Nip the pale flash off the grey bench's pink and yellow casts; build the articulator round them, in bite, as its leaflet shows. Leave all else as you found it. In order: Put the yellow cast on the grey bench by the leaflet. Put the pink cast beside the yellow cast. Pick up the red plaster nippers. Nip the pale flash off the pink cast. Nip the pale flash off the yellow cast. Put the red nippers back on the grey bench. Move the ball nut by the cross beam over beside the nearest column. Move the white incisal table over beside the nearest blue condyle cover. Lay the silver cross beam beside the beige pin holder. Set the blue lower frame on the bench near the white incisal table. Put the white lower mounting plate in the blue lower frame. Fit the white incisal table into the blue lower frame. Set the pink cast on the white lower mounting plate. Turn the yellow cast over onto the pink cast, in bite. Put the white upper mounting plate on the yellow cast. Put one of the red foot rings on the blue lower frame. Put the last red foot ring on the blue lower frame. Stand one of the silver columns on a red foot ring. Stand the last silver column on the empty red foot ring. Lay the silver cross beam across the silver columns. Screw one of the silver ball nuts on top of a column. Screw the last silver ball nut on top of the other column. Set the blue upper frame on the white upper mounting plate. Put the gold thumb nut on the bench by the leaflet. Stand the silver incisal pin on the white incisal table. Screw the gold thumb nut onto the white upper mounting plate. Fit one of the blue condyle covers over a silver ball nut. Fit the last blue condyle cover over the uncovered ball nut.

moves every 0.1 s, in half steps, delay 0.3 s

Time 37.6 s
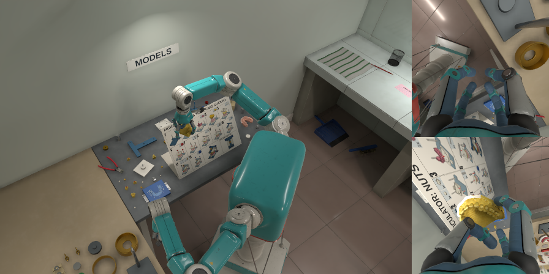C550 R485794506500600500456500410020t500522583i540500624m500556623r459500625e538761552 L468826394500600500425500433026t500520623i520500623m500480623r480500623e502777330

hold
R503496499
Re511482497
Re520464493
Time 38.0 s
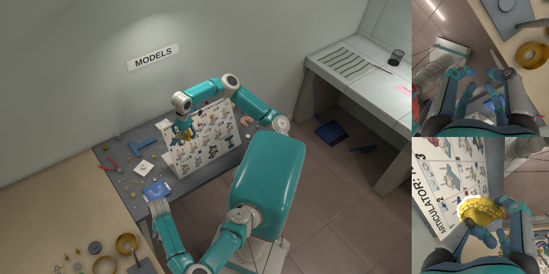C550 R485797502501600500469500405020t500522583i540500624m500556623r459500625e537762550 L468826394500600500425500433026t500520623i520500623m500480623r480500623e502777330

Re522458489
Re521460486
R501496498e521462482
Re522462480
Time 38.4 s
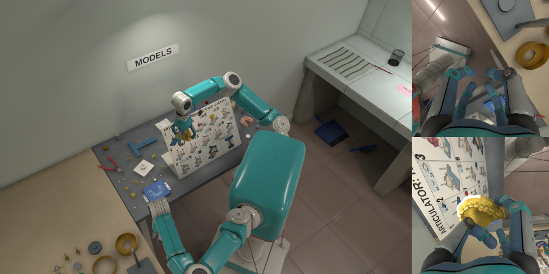C550 R485797502501600500469500405020t500522583i540500624m500556623r459500625e539758549 L468826394500600500425500433026t500520623i520500623m500480623r480500623e502777330

Re518468483
hold
R503498499
hold
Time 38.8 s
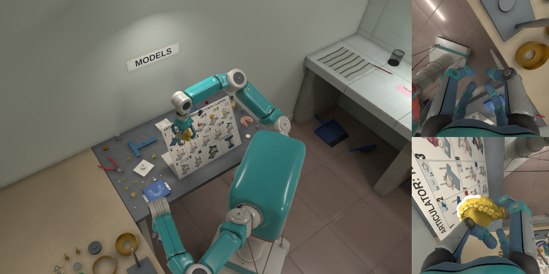C550 R485796502501600500469500405020t500522583i540500624m500556623r459500625e544748545 L468826394500600500425500433026t500520623i520500623m500480623r480500623e502777330

hold
hold
R504510493501492503500
R505524487501486503500
R506540480500478500500
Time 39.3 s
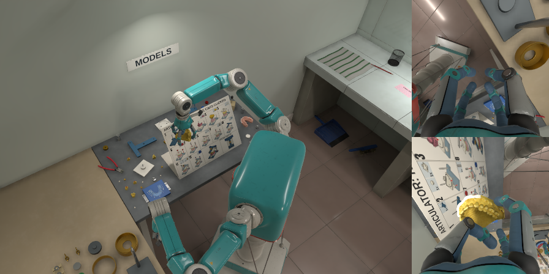C550 R485797502501600500469500405020t500522583i540500624m500556623r459500625e544747544 L468826394500600500425500433026t500520623i520500623m500480623r480500623e502777330

R507554474500472500500e485518499
R507566470502466501500e483522498
R508572468501464503500e480524496
R509574466501462503500
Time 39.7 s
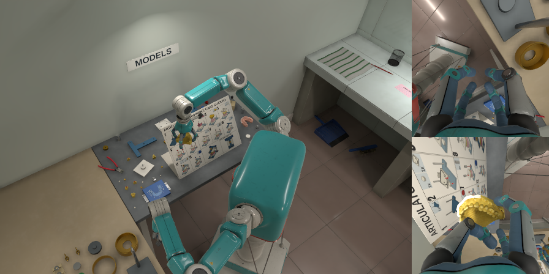C550 R486802500500600500479500402020t500522583i540500624m500556623r459500625e543749545 L468826394500600500425500433026t500520623i520500623m500480623r480500623e502777330

R509574466502462501500
R507574465500462500500
R507576465500462500500e474536486
R508576468501462503500e474534481
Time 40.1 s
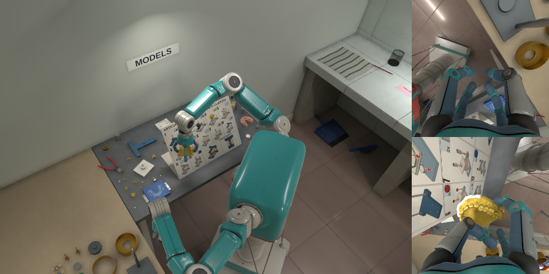C550 R487818493499600501506501400020t500522583i540500624m500556623r459500625e538755544 L468826394500600500425500433026t500520623i520500623m500480623r480500623e502777330

R510574469501464503500e474536481
R510574469502464501500e474542481
R507576470502464501500e474544477
R504574475502476501500e477542479
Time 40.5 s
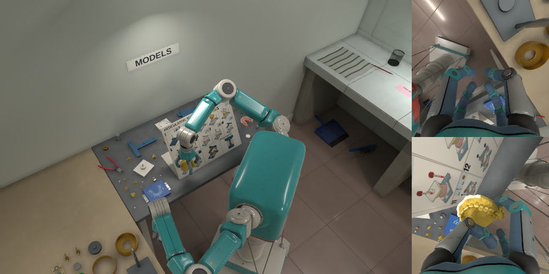C550 R489835486498600501534502406020t500522583i540500624m500556623r459500625e532763541 L468826394500600500425500433026t500520623i520500623m500480623r480500623e502777330

R505568482500488500500e481538481
R504554488
R503538495
R502524501
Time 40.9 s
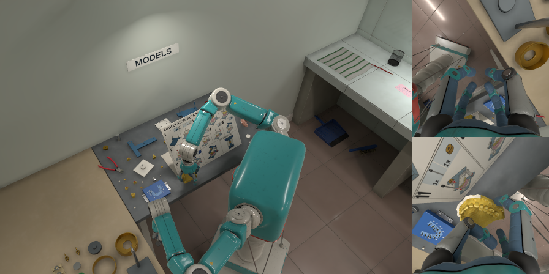C550 R490853479497600502556503417020t500522583i540500624m500556623r459500625e527772536 L468826394500600500425500433026t500520623i520500623m500480623r480500623e502777330

R502512501
hold
hold
hold
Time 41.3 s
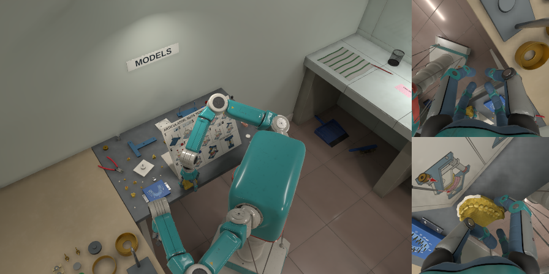C550 R490862478498600501557503418020t500522583i540500624m500556623r459500625e524778534 L468826394500600500425500433026t500520623i520500623m500480623r480500623e502777330

hold
Rt500501502i510500500r490500500
Ri513500500r487500500
Ri513500500r487500500
Ri511500499r489500499
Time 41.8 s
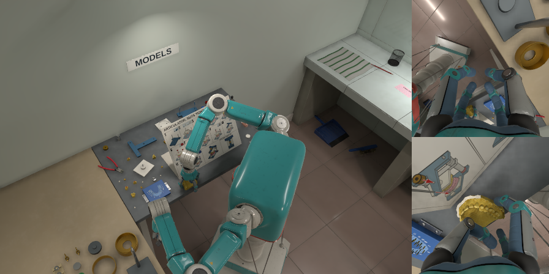C550 R490863478498600501557503418020t500522583i540500624m500556623r459500625e524778534 L468826394500600500425500433026t500520623i520500623m500480623r480500623e502777330

Ri504500499r496500499
Ri500500499r500500499
Rt500500498r502500499
hold
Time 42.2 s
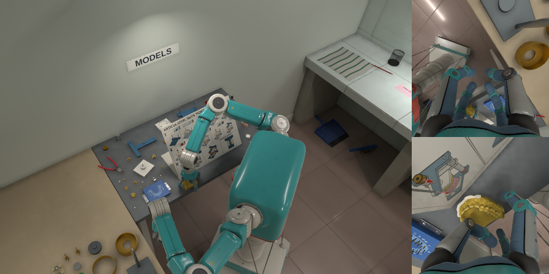C550 R490863478498600501557503418019t500523585i553500625m500556623r447500625e524778534 L468826394500600500425500433026t500520623i520500623m500480623r480500623e502777330

hold
R503480499
R505460498
R517442498t500500501
R533432502e522448514
